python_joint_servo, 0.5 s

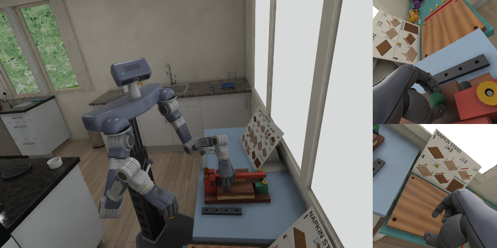R joints 73 45 -41 115 54 -105 -6, 414 -359 242, 0 0 -100, 99 17 0, 18, tips 15 24 125, 16 69 125, 7 44 74, -10 40 66, -22 39 59. L joints -3 29 -17 87 28 -83 -30, 505 6 94, -1 1 -100, -57 82 1, 21, tips 17 -29 124, 24 -64 125, 6 -65 125, -10 -41 62, -21 -39 56. Torso joints 659. Base. Camera 820 -789 887, -48 76 -43, 87 47 -13
right.servo_j([1.275, 0.788, -0.717, 2.010, 0.951, -1.830, -0.112])
right.gripper.move(0.018)
right.move_thumb(0.015, 0.024, 0.125)
right.move_index(0.016, 0.069, 0.125)
right.move_middle(0.007, 0.044, 0.074)
right.move_ring(-0.010, 0.040, 0.066)
right.move_little(-0.022, 0.039, 0.059)
left.servo_j([-0.050, 0.506, -0.305, 1.527, 0.493, -1.457, -0.518])
left.gripper.move(0.021)
left.move_thumb(0.017, -0.029, 0.124)
left.move_index(0.024, -0.064, 0.125)
left.move_middle(0.006, -0.065, 0.125)
left.move_ring(-0.010, -0.041, 0.062)
left.move_little(-0.021, -0.039, 0.056)
torso.move(0.659)
base.move(0.000, 0.000, 0.000)

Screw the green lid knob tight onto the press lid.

right.servo_j([1.274, 0.791, -0.715, 2.007, 0.953, -1.830, -0.112])
right.move_thumb(0.015, 0.023, 0.125)
right.move_little(-0.021, 0.039, 0.059)
left.servo_j([-0.057, 0.900, -0.378, 0.904, 0.955, -1.815, -1.583])
left.gripper.move(0.006)
left.move_thumb(0.016, -0.032, 0.123)
left.move_index(0.024, -0.062, 0.125)
left.move_middle(0.006, -0.064, 0.125)
left.move_ring(-0.010, -0.040, 0.061)
left.move_little(-0.021, -0.041, 0.054)
torso.move(0.658)
